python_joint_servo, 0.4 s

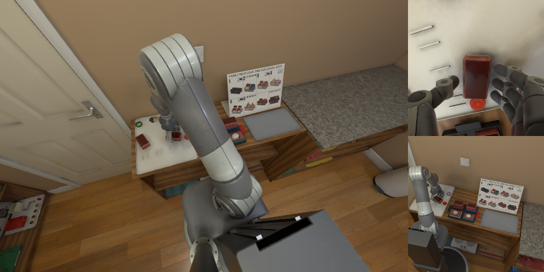R joints -26 33 -11 112 0 42 20, 540 147 52, 0 0 -100, 93 -38 0, 64, tips 0 -45 176, 30 42 178, 0 42 178, -30 43 178. Torso joints 793. Base. Camera 6 133 789, 51 -19 -84, -34 -94 0
arm.servo_j([-0.461, 0.573, -0.198, 1.955, -0.008, 0.732, 0.347])
arm.gripper.move(0.064)
arm.move_thumb(0.000, -0.045, 0.176)
arm.move_index(0.030, 0.042, 0.178)
arm.move_middle(0.000, 0.042, 0.178)
arm.move_ring(-0.030, 0.043, 0.178)
torso.move(0.793)
base.move(0.000, 0.000, 0.000)

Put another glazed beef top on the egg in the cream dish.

arm.servo_j([-0.456, 0.595, -0.191, 1.955, 0.007, 0.702, 0.350])
arm.gripper.move(0.065)
arm.move_thumb(0.000, -0.046, 0.176)
arm.move_index(0.030, 0.043, 0.178)
arm.move_middle(0.000, 0.043, 0.178)
